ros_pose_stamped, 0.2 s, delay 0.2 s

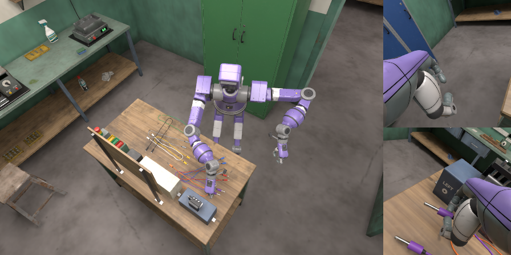R 700 -42 879, 3 13 -99, 98 -18 0, 0, tips 18 35 105, 19 57 108, 6 43 65, -10 41 58. L 423 351 946, 10 -22 -97, -91 -42 0, 13, tips 17 -27 106, 17 -67 108, 6 -43 74, -10 -41 66. Base. Camera 1257 34 2427, -56 -17 -81, -18 98 -8
right_pose: {position: {x: 0.7000, y: -0.0422, z: 0.8794}, orientation: {x: -0.768, y: -0.637, z: -0.051, w: 0.041}}
right_gripper: {position: 0.0001}
right_thumb: {thumb_x: 0.0175, thumb_y: 0.0349, thumb_z: 0.1051}
right_index: {index_x: 0.0185, index_y: 0.0568, index_z: 0.1076}
right_middle: {middle_x: 0.0064, middle_y: 0.0434, middle_z: 0.0650}
right_ring: {ring_x: -0.0101, ring_y: 0.0411, ring_z: 0.0577}
left_pose: {position: {x: 0.4226, y: 0.3508, z: 0.9458}, orientation: {x: 0.836, y: -0.536, z: 0.101, w: 0.065}}
left_gripper: {position: 0.0126}
left_thumb: {thumb_x: 0.0171, thumb_y: -0.0273, thumb_z: 0.1065}
left_index: {index_x: 0.0173, index_y: -0.0667, index_z: 0.1075}
left_middle: {middle_x: 0.0060, middle_y: -0.0432, middle_z: 0.0738}
left_ring: {ring_x: -0.0097, ring_y: -0.0406, ring_z: 0.0656}
base: {forward: 0.0000, left: 0.0000, turn_left: 0.000}

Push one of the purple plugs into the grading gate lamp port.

right_pose: {position: {x: 0.6995, y: -0.0433, z: 0.8898}, orientation: {x: -0.767, y: -0.638, z: -0.049, w: 0.041}}
right_gripper: {position: 0.0000}
right_thumb: {thumb_x: 0.0204, thumb_y: 0.0527, thumb_z: 0.0944}
right_index: {index_x: 0.0231, index_y: 0.0389, index_z: 0.0964}
right_middle: {middle_x: 0.0064, middle_y: 0.0444, middle_z: 0.0632}
right_ring: {ring_x: -0.0101, ring_y: 0.0416, ring_z: 0.0567}
left_thumb: {thumb_x: 0.0169, thumb_y: -0.0269, thumb_z: 0.1061}
left_index: {index_x: 0.0169, index_y: -0.0662, index_z: 0.1074}
left_middle: {middle_x: 0.0060, middle_y: -0.0432, middle_z: 0.0739}
left_ring: {ring_x: -0.0097, ring_y: -0.0406, ring_z: 0.0657}
